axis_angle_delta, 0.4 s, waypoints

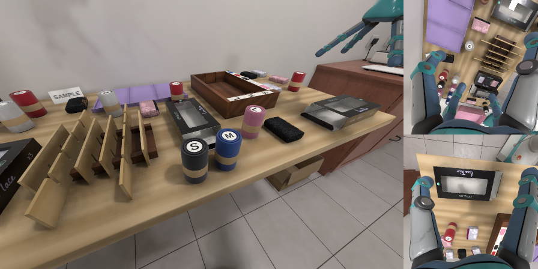R 563 -384 150, 0 0 -100, 25 97 0, 126, tips 0 -81 118, 96 0 109, 0 96 109, -96 0 109. L 505 297 302, 0 0 -100, 0 -100 0, 105, tips 0 97 106, 63 0 123, 0 -22 123, -63 0 123. Base. Camera 164 3 214, 78 3 -62, 4 -100 0

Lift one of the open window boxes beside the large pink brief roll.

right position: 0.6 -3.9 -6.6; rotation: -0.06 0.02 -1.00 4.3; thumb: 0.0 1.1 0.5; index: -2.2 0.0 1.2; middle: 0.0 -2.2 1.2; ring: 2.2 0.0 1.2
left position: 0.2 -0.1 0.0; gripper: 10.5; thumb: 0.0 0.2 -0.2; index: 0.1 0.0 0.0; middle: 0.0 0.0 0.0; ring: -0.1 0.0 0.0
base: 0.0 0.0 0.0
